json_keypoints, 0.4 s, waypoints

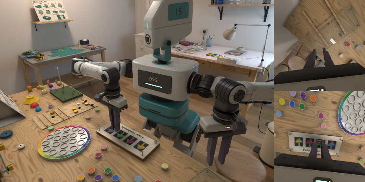R 401 -44 91, -1 0 -100, -9 -100 0, 14. L 377 394 127, 0 0 -100, 70 -72 0, 30. Base. Camera 907 479 617, -71 -55 -43, -60 80 -3
{"right": {"points": [401.4, -44.0, 210.7, 402.0, -27.8, 90.6, 399.0, -61.2, 90.8]}, "left": {"points": [377.3, 394.0, 247.3, 394.5, 375.7, 127.3, 359.6, 411.5, 127.3]}, "base": [0.0, 0.0, 0.000]}

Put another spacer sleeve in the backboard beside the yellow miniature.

{"right": {"points": [411.9, 77.0, 209.0, 414.5, 90.5, 89.0, 407.8, 63.7, 89.1]}, "left": {"points": [377.2, 394.3, 247.2, 394.4, 375.8, 127.3, 359.5, 411.5, 127.1]}}
